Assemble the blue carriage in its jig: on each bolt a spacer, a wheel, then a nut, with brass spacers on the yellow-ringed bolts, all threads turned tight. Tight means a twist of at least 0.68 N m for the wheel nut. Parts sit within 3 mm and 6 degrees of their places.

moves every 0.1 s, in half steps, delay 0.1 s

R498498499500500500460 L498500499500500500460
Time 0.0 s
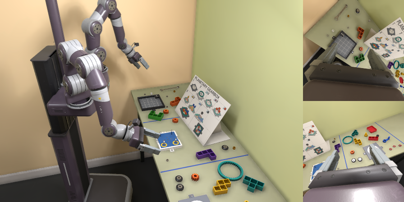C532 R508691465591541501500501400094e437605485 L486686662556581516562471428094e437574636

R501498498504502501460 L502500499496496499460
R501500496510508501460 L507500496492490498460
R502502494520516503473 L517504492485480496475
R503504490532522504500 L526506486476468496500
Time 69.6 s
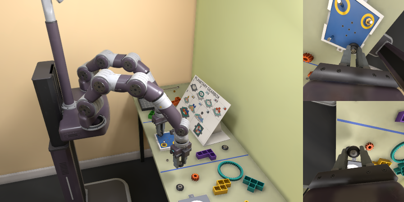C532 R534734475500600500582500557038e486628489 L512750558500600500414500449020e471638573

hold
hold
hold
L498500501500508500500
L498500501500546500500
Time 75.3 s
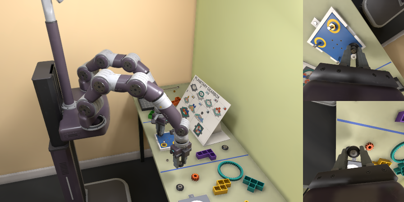C532 R534734475500600500582500557038e486628489 L512750558500600500411500546020e471638573

L498498501501390498500
L498498501501390498500
L498498501500398500500
L498498501500438500500
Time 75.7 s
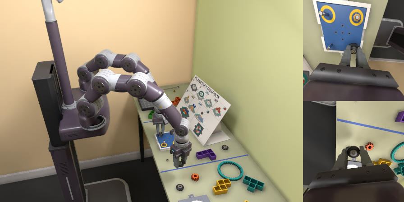C532 R534734475500600500582500557038e486628489 L512750558500600500406500465020e471638573

L498498501500478500500
hold
hold
L498498501501500498480
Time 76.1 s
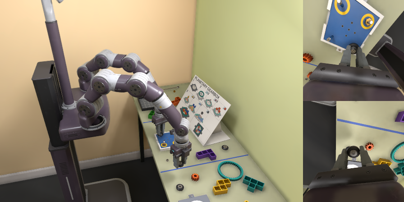C532 R534734475500600500582500557038e486628489 L512750558500600500414500449020e471638573

hold
hold
hold
L499498502500508500500
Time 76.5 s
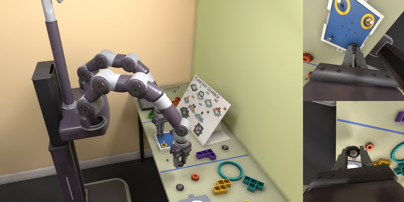C532 R534734475500600500582500557038e486628489 L512750558500600500414500448012e471638573

L499498502500546500500
L498498501500588500500
L498498501499606502500
L498498501499608502500
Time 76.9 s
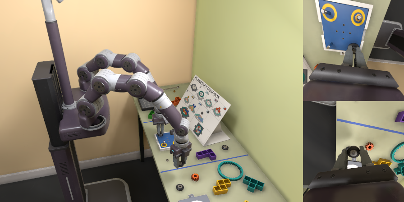C532 R534734475500600500582500557038e486628489 L512750558500600500400500501012e471638573

L498498501499610502500
L498498501499610502500
L498498501499610502500
L498500501499610502500
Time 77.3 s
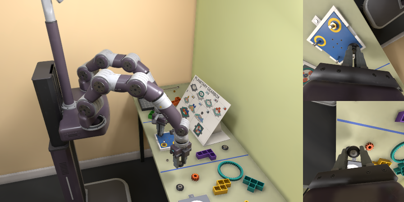C532 R534734475500600500582500557038e486628489 L512750558500600500433500574012e471638573

L498500501499610502500
L498498501499608502500
L498498501499608502500
L498498501498610499500
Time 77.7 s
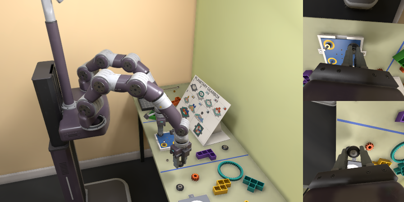C532 R534734475500600500582500557038e486628489 L512750558500600500509500600012e471638573

L498498501498610499500
L498498501499610502500
L498498499499610502500
L498498499500608500500
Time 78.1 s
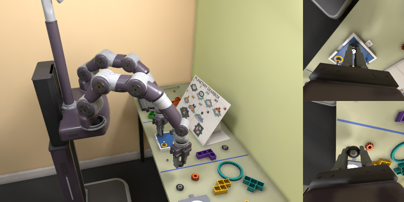C532 R534734476500600500582500557038e486628489 L512750558500600500580500560012e471639573

L498498499498608499500
L498498499498610501500
L498498501499610502500
L498498501500610500500
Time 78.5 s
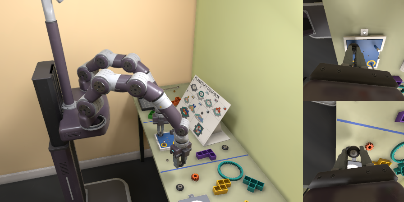C532 R534734476500600500582500557038e486628489 L512750558500600500598500482012e471639573

L496500501498610499500
L496498501499608502500
L498498501499608502500
L498498501499610502500
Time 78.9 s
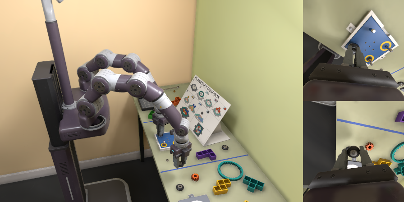C532 R534734475500600500582500557038e486628489 L512750558500600500553500415012e471639573

L498498501500610500500
L498500501498602499510
L498498501499564502508
L498498501499516502500
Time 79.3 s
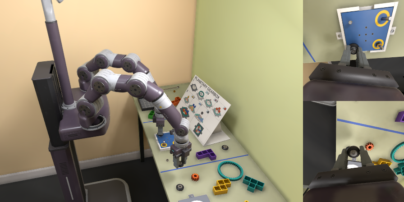C532 R534734475500600500582500557038e486628489 L512750558500600500487500401020e471639573

L498498501500460500500
L498498501501416498500
L498498501501398498500
L498498501500396500500
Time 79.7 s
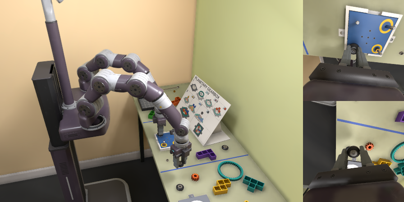C532 R534734475500600500582500557038e486628489 L512750558500600500537500407020e471639573

L498498501500396500500
L498498501500396500500
L498498501502396501500
L498498501502396499500
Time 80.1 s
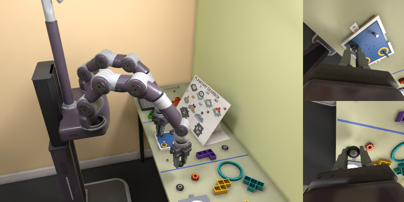C532 R534734475500600500582500557038e486628489 L512750558499600500592500461020e471639573

L498498499501396498500
L498498499500396500500
L498498501500396500500
L498498501500396500500
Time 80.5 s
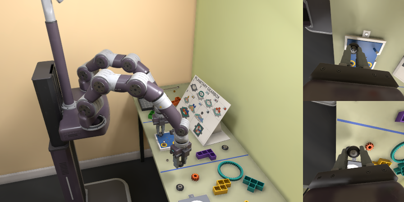C532 R534734475500600500582500557038e486628489 L512750558500600500593500537020e471639573

L498498501501396498500
L498498501501396498500
L498498501500396500500
L498498501500396500500
